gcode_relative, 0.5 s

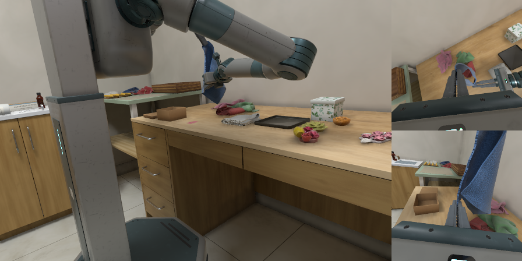R 534 97 898, 29 91 -30, 95 -31 0, 3. L 577 137 1121, 58 -4 -81, -28 -95 -15, 4. Base. Camera -282 -832 962, 60 77 -23, 77 -63 -9

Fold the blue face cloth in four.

T1 G91 G1 X-13.4 Y-31.3 Z8.2 A-10.3 B0.6 C1.4 S3.4
T2 G91 G1 X-15.1 Y16.5 Z-6.2 A-4.5 B7.8 C8.0 S4.1
